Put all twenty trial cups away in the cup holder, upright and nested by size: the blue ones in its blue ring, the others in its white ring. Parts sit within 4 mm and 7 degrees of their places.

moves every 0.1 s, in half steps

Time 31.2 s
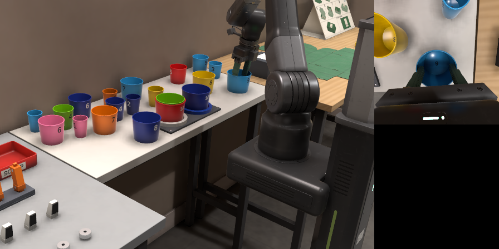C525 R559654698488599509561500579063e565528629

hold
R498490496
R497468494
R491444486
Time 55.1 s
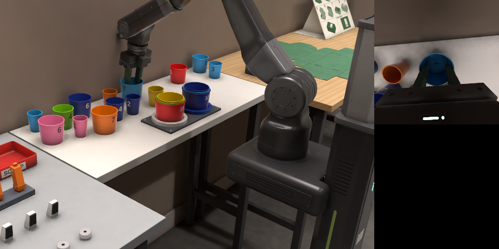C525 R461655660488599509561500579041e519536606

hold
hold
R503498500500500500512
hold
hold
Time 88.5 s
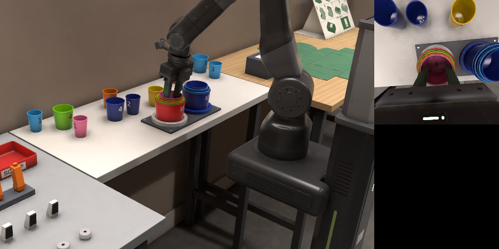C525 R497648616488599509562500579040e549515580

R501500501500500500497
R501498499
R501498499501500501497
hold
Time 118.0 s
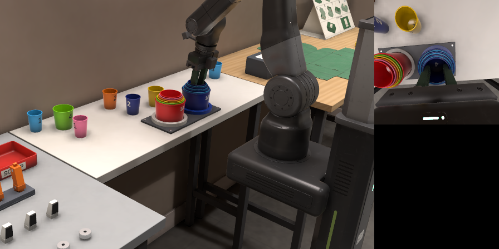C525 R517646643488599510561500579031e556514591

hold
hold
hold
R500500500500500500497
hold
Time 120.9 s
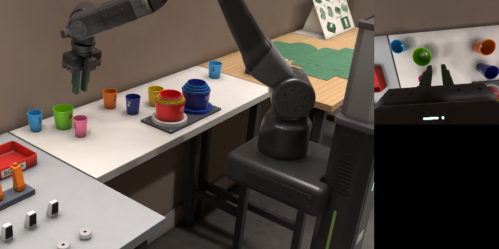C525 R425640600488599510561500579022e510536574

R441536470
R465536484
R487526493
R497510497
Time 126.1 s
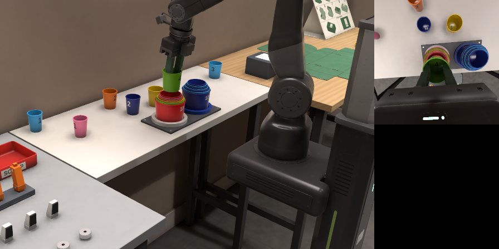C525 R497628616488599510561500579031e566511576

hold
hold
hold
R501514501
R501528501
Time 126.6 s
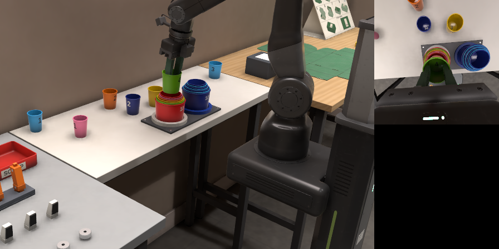C525 R496630616488599510561500579031e565511576

R501538501
R503542500
R501548499
R500550500
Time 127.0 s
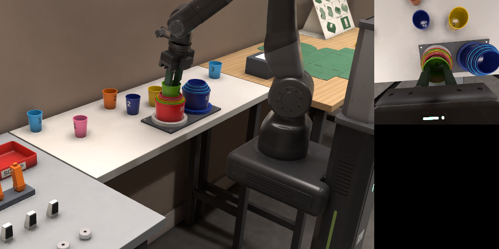C525 R496640616488599510561500579031e557513578

R500544500
R500532500
R501518499
hold
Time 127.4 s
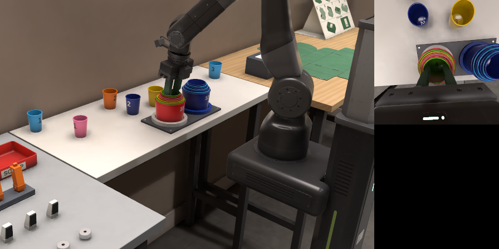C525 R496646616488599510561500579031e550514580

hold
hold
R501500501500500500497
hold
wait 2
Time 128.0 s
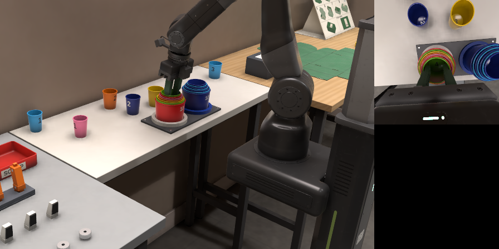C525 R496646616488599510561500579028e550514580

R501500499500500500497
R501498499500500500497
hold
R500500500500500500497
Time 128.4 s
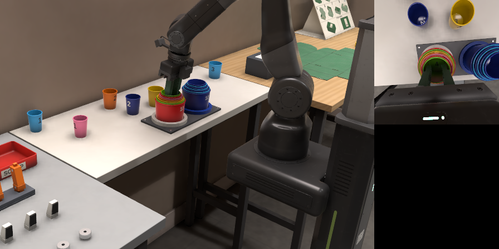C525 R496646616488599510561500579022e550514580

hold
R501498501500500500497
R501498501
R501500499500500500497
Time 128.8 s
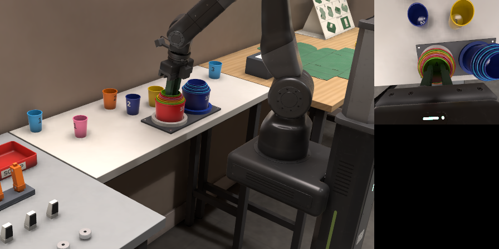C525 R496646616488599510561500579016e550514580

R501496499
R500478500
R500460503
R499446507
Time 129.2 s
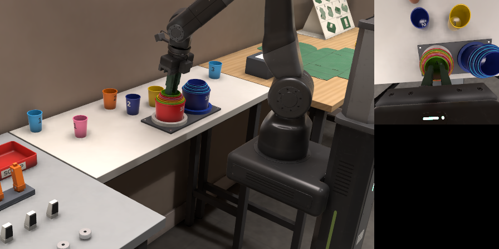C525 R496640616488599510561500579016e554513579

R495440517
R485456540
R474480563500500500500
R467498581
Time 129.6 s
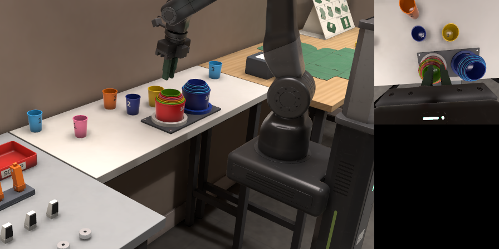C525 R492632627488599509561500579016e557513580

R464508586
R465522585
R468536579
R474548563
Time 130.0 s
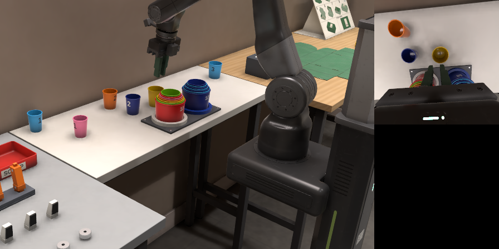C525 R485639645488599509561500579016e544518591

R483554542
R491548522
R499536507
R501518501
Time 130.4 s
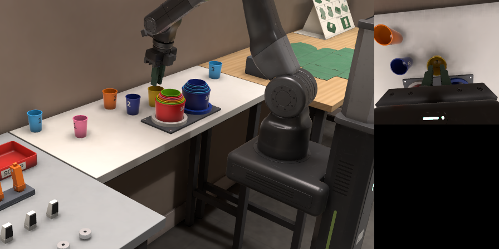C525 R483648649488599509561500579016e535523598

hold
hold
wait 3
R503498497
hold
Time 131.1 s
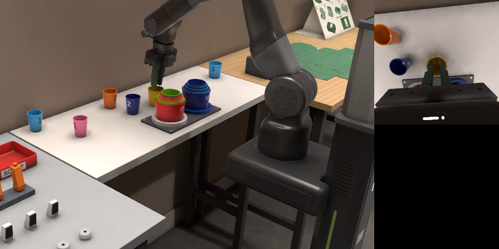C525 R483648649488599509561500579016e535523598

hold
hold
R501516499
R503534500
R501538501
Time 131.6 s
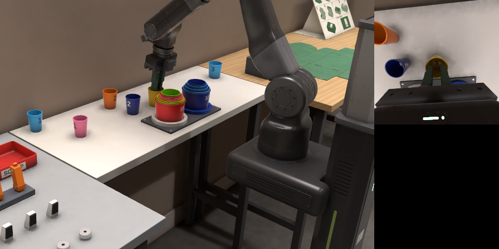C525 R483653649488599509561500579016e533525599

R500530500
R501516499
hold
hold
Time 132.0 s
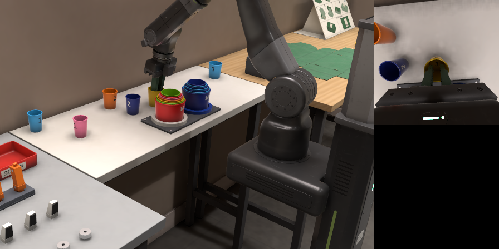C525 R483656649488599510561500579016e530527601

hold
R501500499500500500512
hold
hold
hold
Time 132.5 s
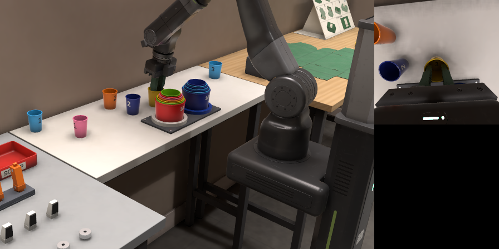C525 R483657649488599509561500579024e530527601

hold
hold
R501486499
R501462499
R504436496
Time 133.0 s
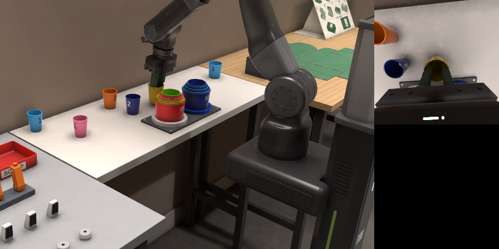C525 R483651649488599509561500579024e532525599

R505414491
R512408475
R521412451
R531430428
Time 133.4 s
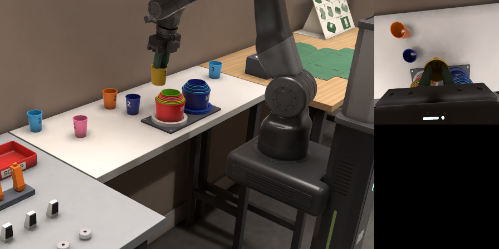C525 R486632641488599510561500579024e546517590

R537452412
R540472406
R539486411
R532496426
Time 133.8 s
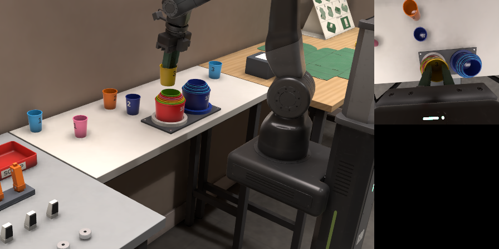C525 R494627622488599510561500579024e561512578

R523500445
R513502465
R506502484
R503500497
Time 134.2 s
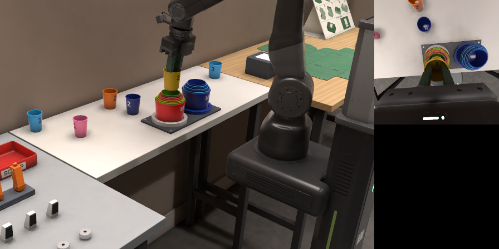C525 R497627615488599510561500579024e566511575

hold
hold
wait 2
R499500501
hold
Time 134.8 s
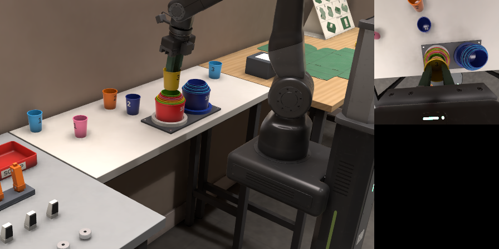C525 R496627616488599510561500579024e566511575

hold
hold
R503514500
R504528498
R501538499
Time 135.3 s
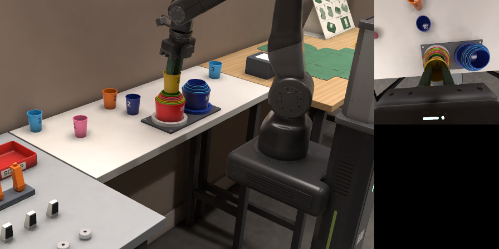C525 R497630616488599510561500579024e564511576

R500542500
R501548499
R501550499
R500542500
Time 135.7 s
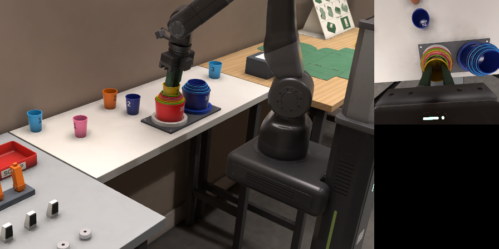C525 R497641616488599510561500579024e555513578

R501530501
R503516500
hold
hold
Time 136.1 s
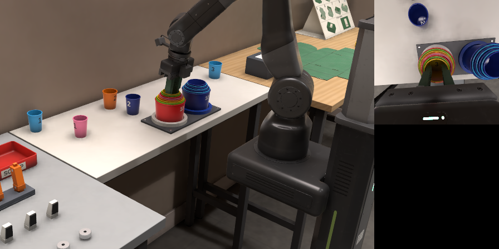C525 R497645616488599510561500579024e551514580

hold
R500500500500500500497
hold
hold
R503498500501500501497
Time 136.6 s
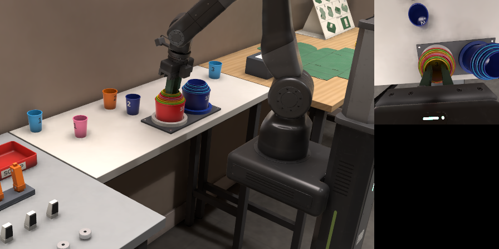C525 R497645616488599510561500579021e551514580

R503498500501500501497
hold
R500486500
R500464500
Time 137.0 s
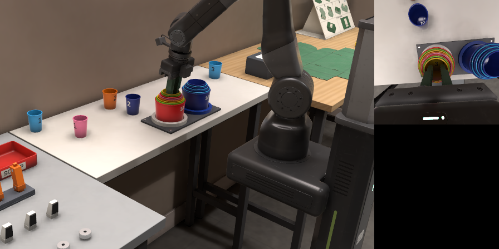C525 R497644616487599510561500579018e553514579

R505448507
R508446518
R516460542499500499497
R524482568
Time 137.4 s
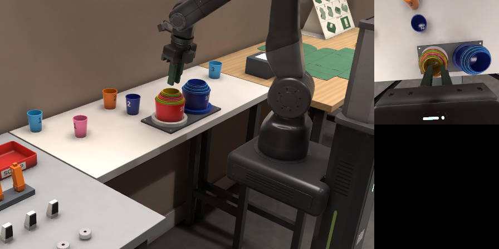C525 R499634620488599510561500579018e561512578

R531496591500500500500
R535500600
R538500603
R537502605
